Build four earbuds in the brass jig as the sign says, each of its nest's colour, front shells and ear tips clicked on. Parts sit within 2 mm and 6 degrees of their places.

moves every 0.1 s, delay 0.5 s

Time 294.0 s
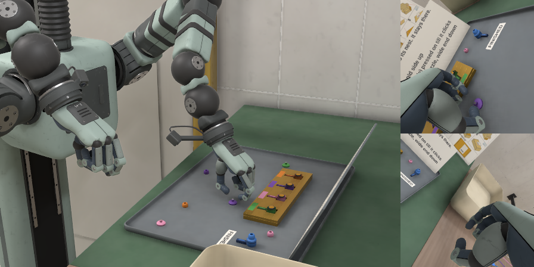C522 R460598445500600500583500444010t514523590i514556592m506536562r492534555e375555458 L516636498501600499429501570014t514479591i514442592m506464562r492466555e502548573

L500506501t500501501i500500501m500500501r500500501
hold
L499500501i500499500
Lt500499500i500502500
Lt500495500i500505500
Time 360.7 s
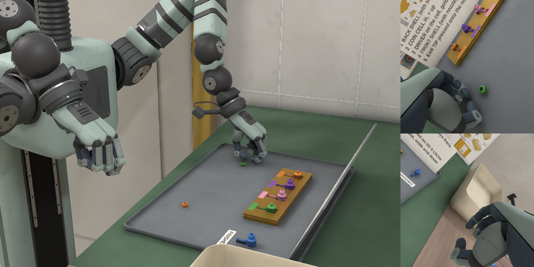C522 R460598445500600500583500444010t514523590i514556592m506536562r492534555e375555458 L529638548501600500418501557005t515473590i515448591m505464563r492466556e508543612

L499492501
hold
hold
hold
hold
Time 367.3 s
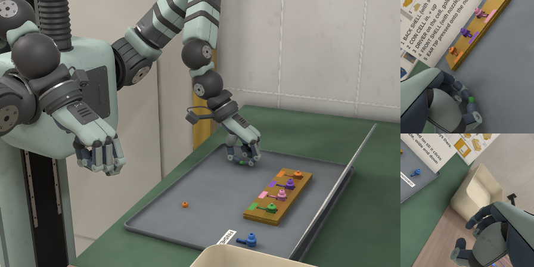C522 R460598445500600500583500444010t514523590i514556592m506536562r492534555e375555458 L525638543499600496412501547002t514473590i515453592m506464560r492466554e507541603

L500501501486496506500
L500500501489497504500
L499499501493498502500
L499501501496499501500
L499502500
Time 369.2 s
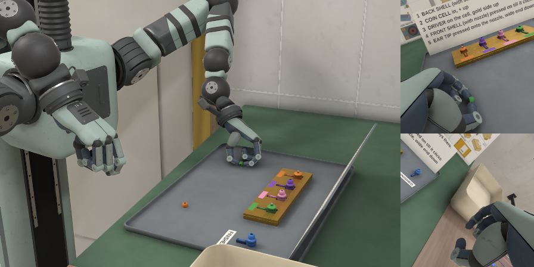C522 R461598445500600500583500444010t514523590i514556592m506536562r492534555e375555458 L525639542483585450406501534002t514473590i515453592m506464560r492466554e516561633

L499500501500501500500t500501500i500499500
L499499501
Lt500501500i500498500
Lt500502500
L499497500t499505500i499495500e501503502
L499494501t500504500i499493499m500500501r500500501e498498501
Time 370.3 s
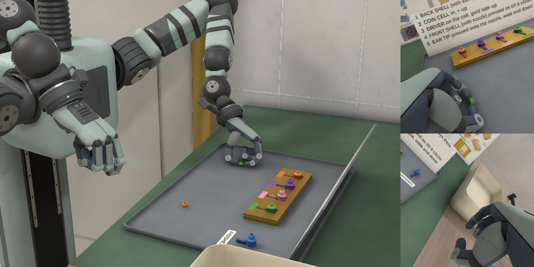C522 R461598445500600500583500444010t514523590i514556592m506536562r492534555e375555458 L524638541482585450407501536009t514477590i515449592m505464560r492466554e516561634

L500497500514504494500
L499497500514504494500
L499498500514504493500
L500498500513504493500
L499498500512504494500
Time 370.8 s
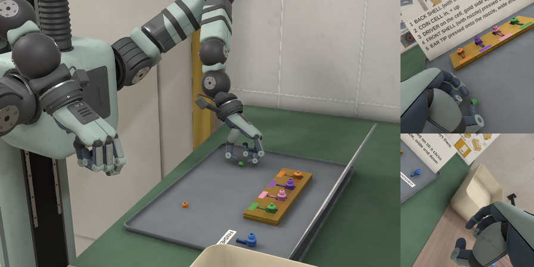C522 R461598445500600500583500444010t514523590i514556592m506536562r492534555e375555458 L525637542486593466408501540010t514477590i515444592m505464562r492466555e514553625

L499499501509503496500
L500499501506502497500
L500499501503501498500
hold
hold
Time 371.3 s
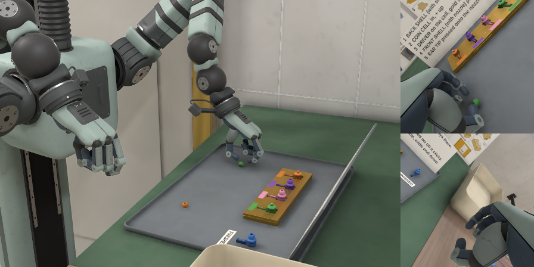C522 R460598445500600500583500444010t514523590i514556592m506536562r492534555e375555458 L525636542496600492412501547010t514477590i515444592m505464562r492466555e508542609

L500500501500500500500e505504501
Le510509504
Le513513506
L499500501502500499500t500501500i499499500
L499499500504499498500
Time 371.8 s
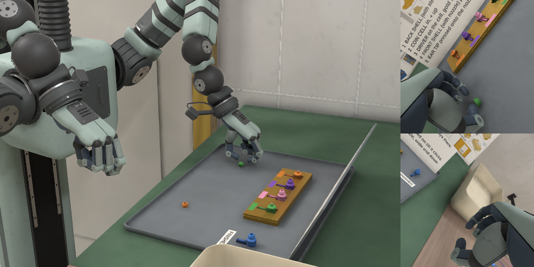C522 R460598445500600500583500444010t514523590i514556592m506536562r492534555e375555458 L525636542500600500413500549010t514477590i515444592m505464562r492466555e505539603

L498498499508499496500i500499500
L498498498512499493500
L498498497514498492500
L497499497514498492500
L498499498515498492500
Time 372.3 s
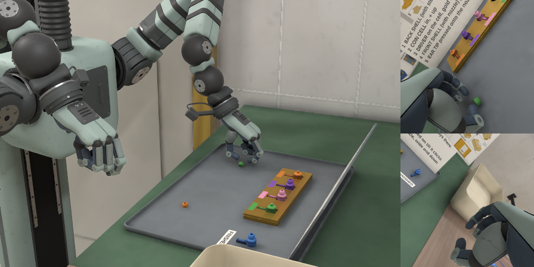C522 R461598445500600500583500444010t514523590i514556592m506536562r492534555e375555458 L525636543501600502413500549010t514477590i514444592m505464562r492466555e509542604

L498499499515498492500
L498499498515498492500
L498500498515499493500
L498500498514499493500
L499500499514498493500
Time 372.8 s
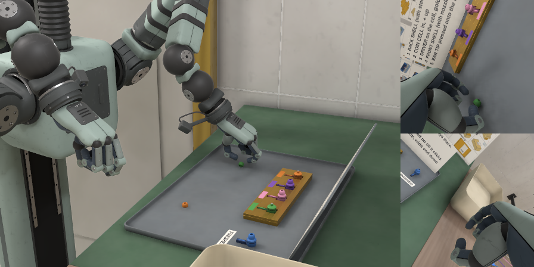C522 R460598445500600500583500444010t514523590i514556592m506536562r492534555e375555458 L524636541514596525411500546011t514477590i515443592m505464562r492466555e500539586

L499501499512498494500
L498501499509499496500
L499500500505500497500
hold
hold
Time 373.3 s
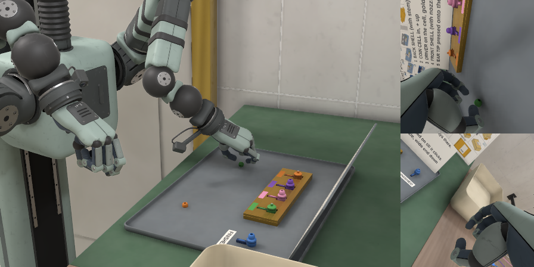C522 R460598445500600500583500444010t514523590i514556592m506536562r492534555e375555458 L524635541525583550410501544011t514477590i515443592m505464562r492466555e489541566

hold
hold
hold
L500500502
hold
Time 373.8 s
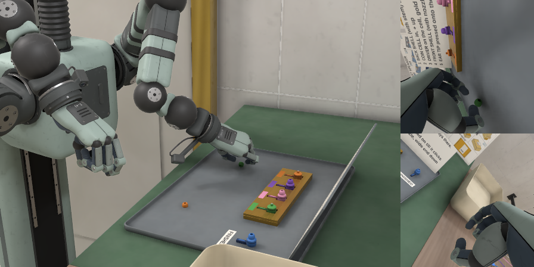C522 R460598445500600500583500444010t514523590i514556592m506536562r492534555e375554458 L523635540529574560409501542011t514477590i515443592m505464562r492466555e483546557

hold
L500499501
hold
L500501502
L501503504
L502504505
L502505505
L501505505
L501503505
L501502504
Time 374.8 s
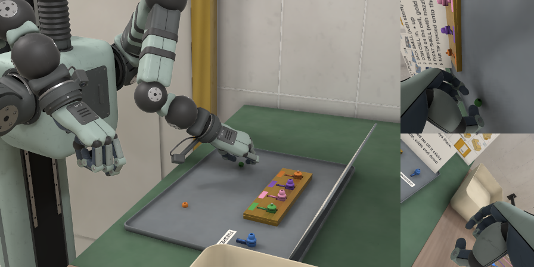C522 R460598445500600500583500444010t514523590i514556592m506536562r492534555e375554458 L524636541529575560410501543011t514477590i515443592m505464562r492466555e483546557

hold
hold
Lt500499500i500502500
Lt500496500i500505500
hold
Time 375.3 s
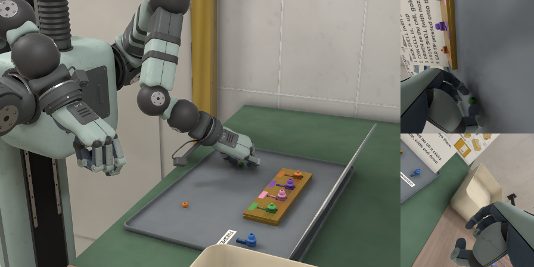C522 R460598445500600500583500444010t514523590i514556592m506536562r492534555e375554458 L525638543529575560410501543011t514477590i515443592m505464562r492466555e485547557

Lt501496500i501505500
Li501505500
Lt500498500i500505500
Li500505500
Lt500502500i500501499
Lm500500499r500500499
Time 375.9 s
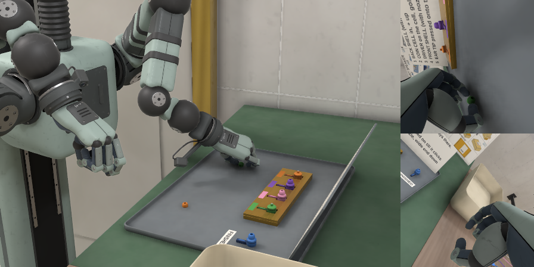C522 R460598445500600500583500444010t514523590i514556592m506536562r492534555e375554458 L525639543529575560410501543007t514475590i515447592m505464562r492466555e485547557

L499498501t500498499i500502499m500500498
L499496501t500498499
L500493501r500500499
L500492501
L499493499497500502500m500500499
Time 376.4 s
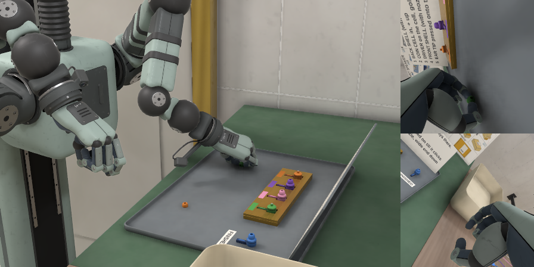C522 R460598445500600500583500444010t514523590i514556592m506536562r492534555e375554458 L525639543529575560410501543003t514473591i515452592m506464562r492466555e485547557

L498496497493500504500
L498498494489500505500t500499500
L497497491485500506500
L496497490483500507500
L496497490483500508500
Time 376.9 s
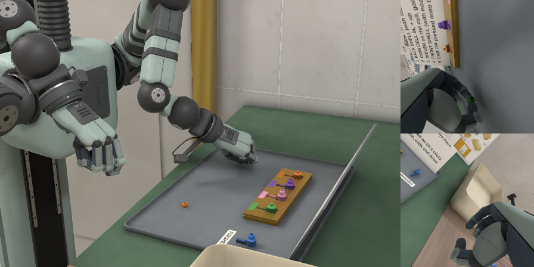C522 R460598445500600500583500444010t514523590i514556592m506536562r492534555e375554458 L525636543529575560410501543003t514473590i515453592m506464560r492466554e484545559

L497497490483500508500e520497527
L497498490483500508500
L497499491483500507500
L496499490483500507500
L496500491483500508500
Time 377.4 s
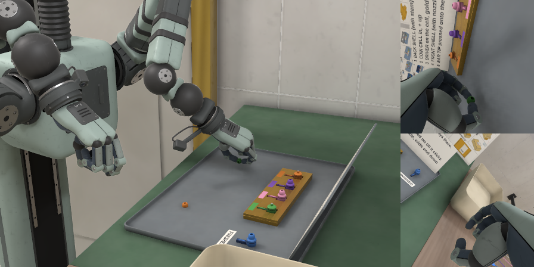C522 R460598445500600500583500444010t514523590i514556592m506536562r492534555e375554458 L523635538521588542409501542003t514474590i515453592m506464560r492466554e489540568

L497501491483500508500
L497501491483500508500
L497501490483500507500
L496502490483500507500
L496502490483500508500
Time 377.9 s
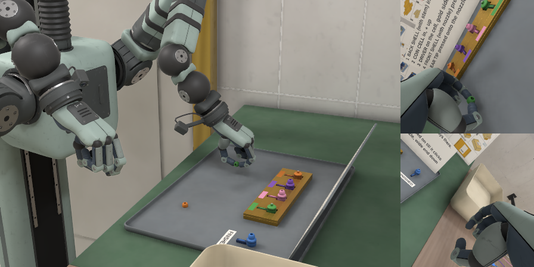C522 R460598445500600500583500444010t514523590i514556592m506536562r492534555e375555458 L521634531507599512409501542003t514474590i515453592m506464560r492466554e499539582

L497502491483500508500
L497503491484500507500
L496503491484500507500
L496503491485500507500
L498503494488500505500
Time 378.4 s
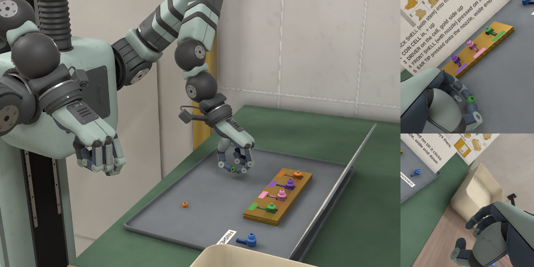C522 R460598445500600500583500444010t514523590i514556592m506536562r492534555e375555458 L519635524492598480409501542003t514474590i515453592m506464560r492466554e509544595

L499502496492500503500
L498503498496500502500
L499505500e505510502
L499504501
L500503501
